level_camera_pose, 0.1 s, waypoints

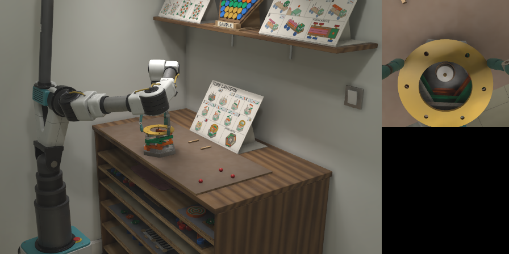R -153 740 2189, 0 100 0, -37 0 -93, 142, tips 0 -77 200, 68 39 200, -66 38 200. Base. Camera 863, 0 32 95, 100 0 0
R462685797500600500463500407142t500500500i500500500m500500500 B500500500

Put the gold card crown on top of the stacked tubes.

R462685797501600500463500407127t500506502i491494501m509495502
